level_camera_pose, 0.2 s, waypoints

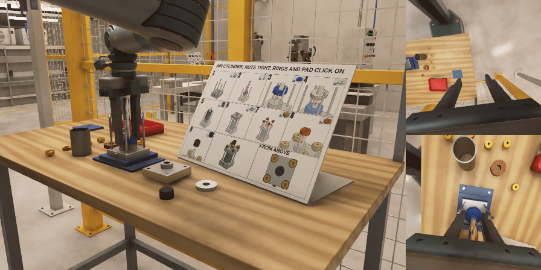R -207 233 909, 0 100 0, 62 0 79, 47. L -641 -156 1346, 0 100 -1, -79 1 61, 70. Base. Camera 1140, 0 24 97, 100 1 0
R448558477500600500562500579047 L340461587500600499421501561070 B500500500

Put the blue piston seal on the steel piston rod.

R448559477500600500562500579062
